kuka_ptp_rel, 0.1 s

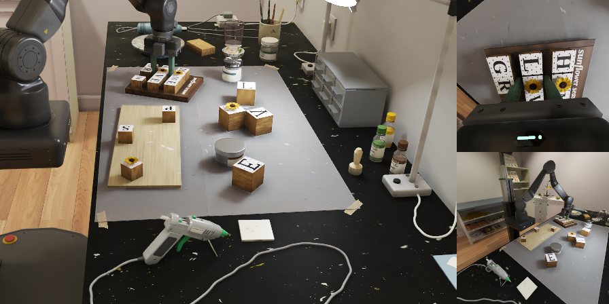R joints -48 49 85 0 46 160, 451 341 42, 0 0 -100, 93 -38 0, 46. Torso joints 416. Base. Camera 370 -1443 764, 15 86 -49, 99 -15 5

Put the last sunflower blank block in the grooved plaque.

PTP_REL {A1 0.01, A2 -0.86, A3 -0.12, A4 0.00, A5 0.98, A6 -0.01}
